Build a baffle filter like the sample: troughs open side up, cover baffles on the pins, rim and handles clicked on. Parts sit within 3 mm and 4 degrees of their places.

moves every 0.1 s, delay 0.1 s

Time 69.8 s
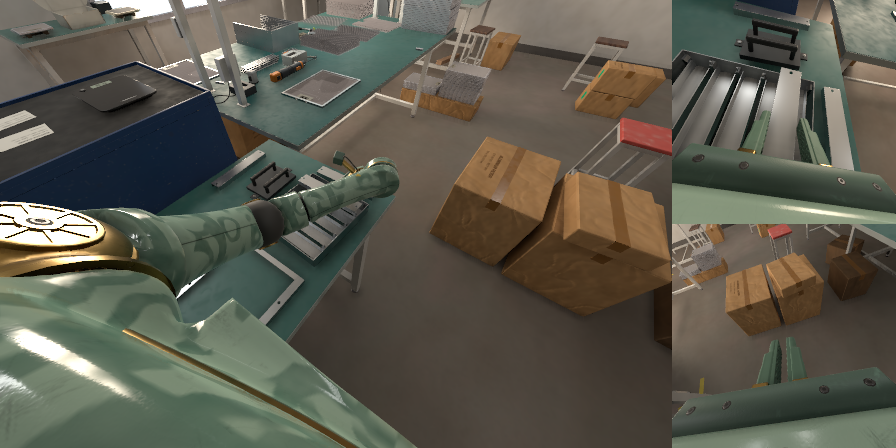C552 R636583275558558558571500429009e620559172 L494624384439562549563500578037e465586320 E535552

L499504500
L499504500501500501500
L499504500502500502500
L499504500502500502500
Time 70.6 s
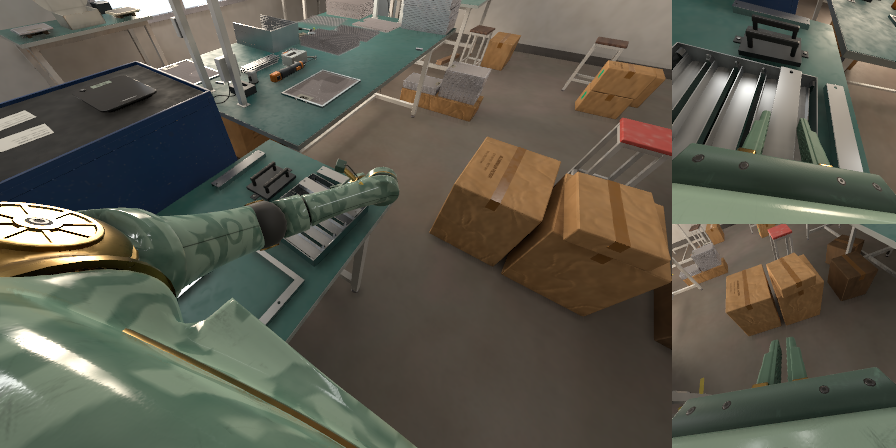C552 R636583275558558558571500429009e620559172 L494629384437559551563500578037e466586320 E535552

L499506500
L499506500
L499507500
hold
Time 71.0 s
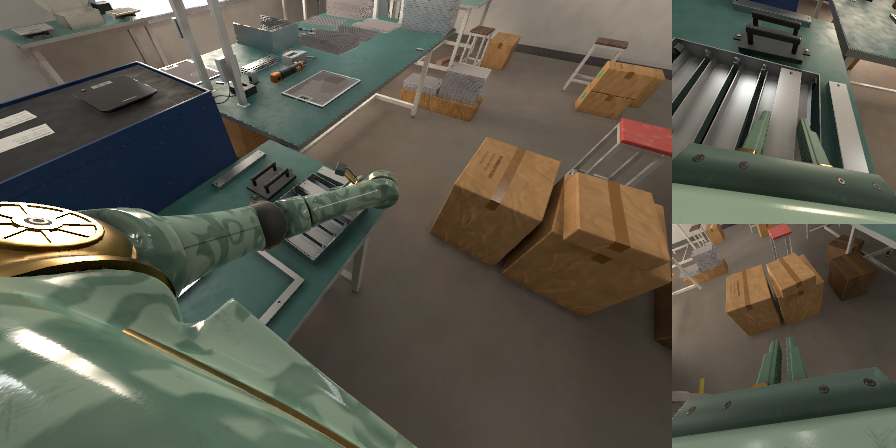C552 R636583275558558558571500429009e620559173 L494631384437559551563500578037e467586320 E535552

L500500500
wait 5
L500500500500500500510
L500500500500500500509
hold
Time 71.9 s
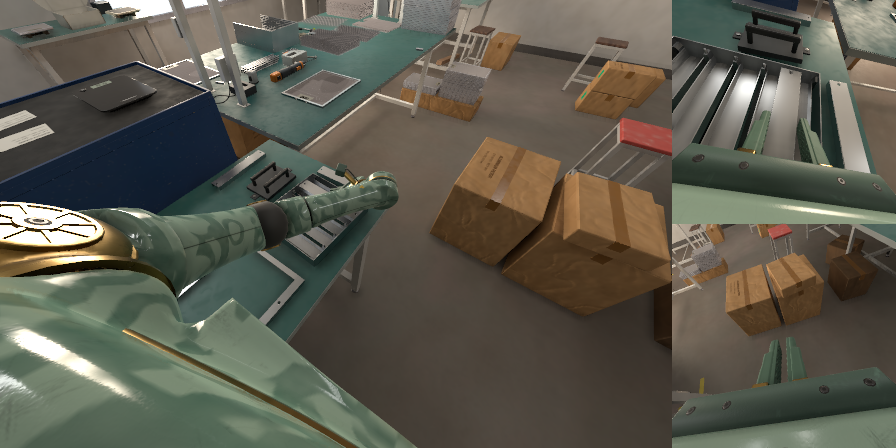C552 R636583275558558558571500429009e620559172 L494631384437559551563500578047e467586320 E535552

hold
L499497500
L498486500
L495474500500501500510
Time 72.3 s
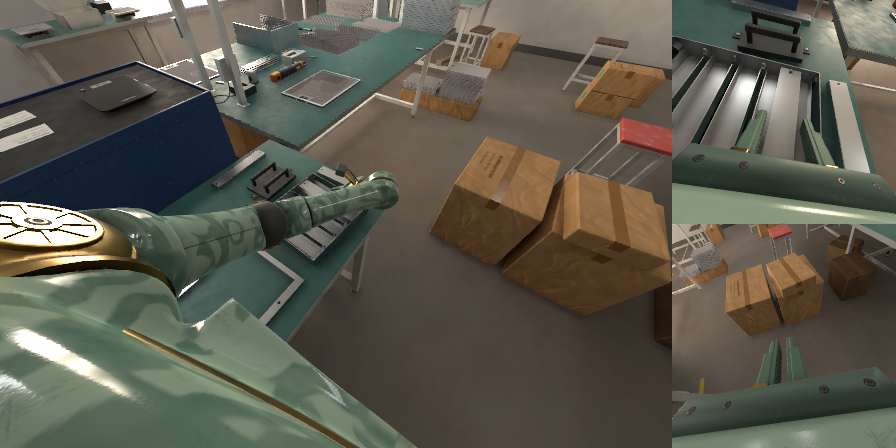C552 R636583275558558558571500429009e620559172 L494631384437559551563500578046e467586320 E535552

L482475501500506500500
L467485502500513500500
L456494503500517501500
L452498503500519501500
